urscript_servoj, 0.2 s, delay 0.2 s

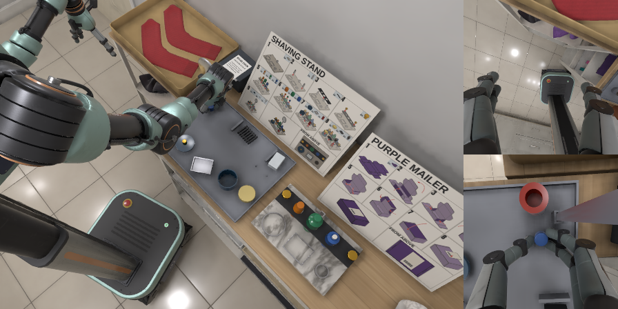R joints 25 1 45 16 -66 12, 545 -191 29, 9 23 -97, 95 -32 1, 16, tips 0 -18 145, 12 16 147, -12 14 148. L joints 14 -1 92 -1 -106 90, 491 231 189, 0 0 -100, 0 -100 0, 126, tips 0 75 145, 12 -74 147, -12 -74 147. Torso joints 918. Base. Camera 6 -569 1032, 36 20 -91, 47 -88 0
servoj([0.4412, 0.0141, 0.7904, 0.2733, -1.1538, 0.2123]) # right
rq_move(223) # right
set_thumb([0.000, -0.018, 0.145]) # right
set_index([0.012, 0.016, 0.147]) # right
set_middle([-0.012, 0.014, 0.148]) # right
servoj([0.2469, -0.0187, 1.6093, -0.0186, -1.8558, 1.5701]) # left
rq_move(0) # left
set_thumb([0.000, 0.075, 0.145]) # left
set_index([0.012, -0.074, 0.147]) # left
set_middle([-0.012, -0.074, 0.147]) # left
set_torso([0.918])
set_base([0.000, 0.000, 0.0000])

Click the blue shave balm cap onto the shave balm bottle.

servoj([0.4413, 0.0147, 0.7800, 0.2777, -1.1547, 0.2118]) # right
rq_move(255) # right
set_thumb([0.000, 0.006, 0.134]) # right
set_index([0.012, -0.005, 0.139]) # right
set_middle([-0.012, -0.008, 0.138]) # right
set_base([0.000, 0.000, 0.0004])
